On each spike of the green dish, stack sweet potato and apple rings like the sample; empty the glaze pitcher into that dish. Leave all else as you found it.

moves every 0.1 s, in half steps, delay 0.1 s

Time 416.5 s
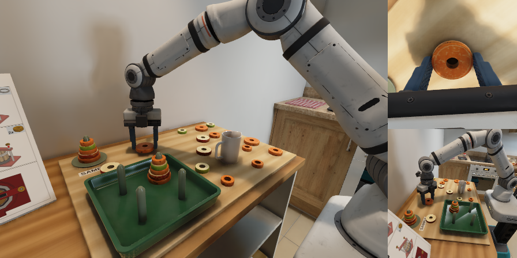C520 R463566392500600500599500511059e539473354

R500430429
R502442415
R502458404
R502470398
R500480397
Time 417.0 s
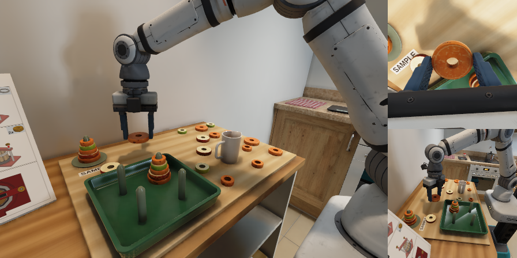C520 R463551373500600500599500511059e546464343

R503486397500500500500
R503490397
R502492401
R501496419
R502500442
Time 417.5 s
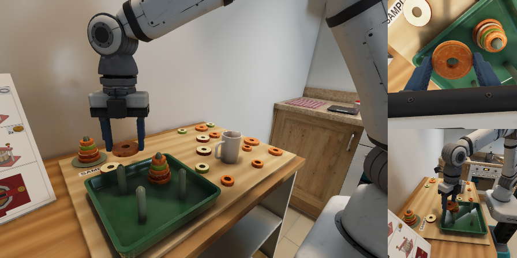C520 R463547346500600500599500511059e549460332

R502500469
hold
hold
hold
R499508499
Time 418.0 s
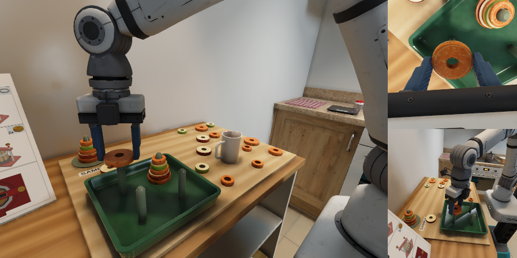C520 R464547338500600500599500511059e550459328

R499520499
R500538500
R501550501
R500554500
R500554500
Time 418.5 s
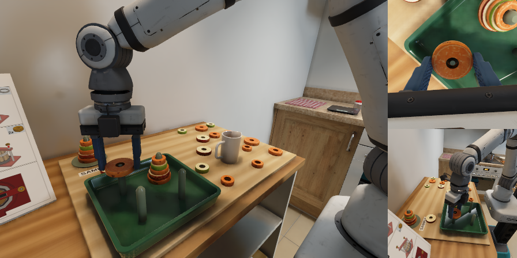C520 R463554338500600500599500511059e548460329

R501554499
R503552500
R500536500
R500520500500500500510
R500508500500500500508
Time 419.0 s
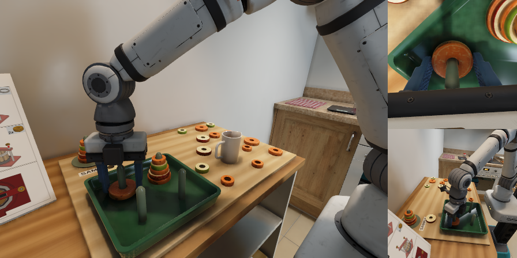C520 R463568338500600500599500511059e543464329

hold
hold
hold
hold
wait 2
R499476501500500500496
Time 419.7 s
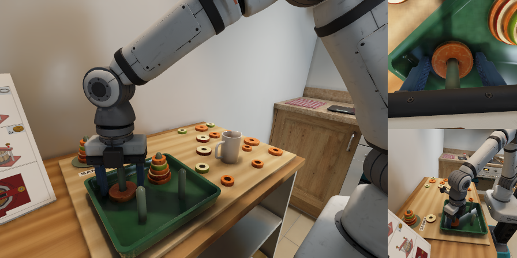C520 R463569338500600500599500511067e542464329

R497454506
R488442519
R475446536
R457462558
R448480574
